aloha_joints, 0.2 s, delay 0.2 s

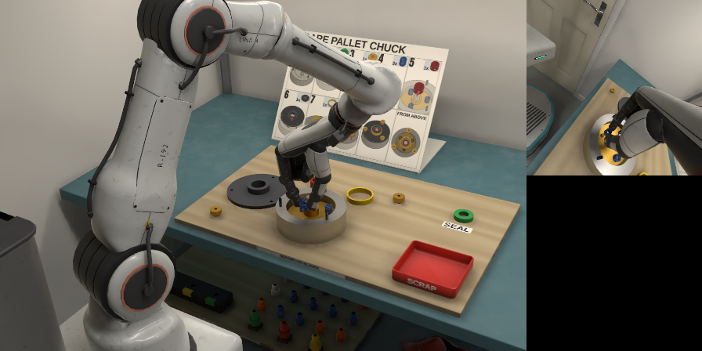R joints 19 18 105 11 88 -150, 523 -36 90, 0 0 -100, 1 100 0, 1, tips 21 50 176, 23 81 178, 9 62 96, -14 58 85, -30 57 77. Torso joints 481. Base. Camera -450 -595 776, 72 49 -49, 53 -85 -6
[0.337, 0.315, 1.841, 0.187, 1.531, -2.624, 0.00, 0.021, 0.050, 0.176, 0.023, 0.081, 0.178, 0.009, 0.062, 0.096, -0.014, 0.058, 0.085, -0.030, 0.057, 0.077, 0.481, 0.000, 0.000, 0.000]

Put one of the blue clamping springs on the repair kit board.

[0.333, 0.277, 1.834, 0.175, 1.563, -2.594, 0.00, 0.021, 0.053, 0.176, 0.023, 0.075, 0.177, 0.009, 0.062, 0.094, -0.015, 0.059, 0.085, -0.030, 0.058, 0.076, 0.481, 0.000, 0.000, 0.000]
